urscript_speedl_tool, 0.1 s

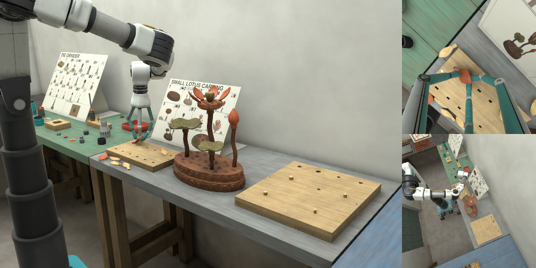R -276 491 1486, -8 100 4, 87 9 -48, 17, tips 0 -31 199, 6 4 200, -6 4 199. Base. Camera 543, -1 31 95, 100 4 0

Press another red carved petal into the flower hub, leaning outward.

speedl(in_tool([0.000, 0.000, 0.000, 0.00, 0.00, 0.00]), a=5)
rq_move(255)
set_thumb([0.000, 0.010, 0.000])
set_index([-0.010, 0.000, 0.000])
set_middle([0.010, -0.005, 0.000])
set_base([0.000, 0.000, 0.00])
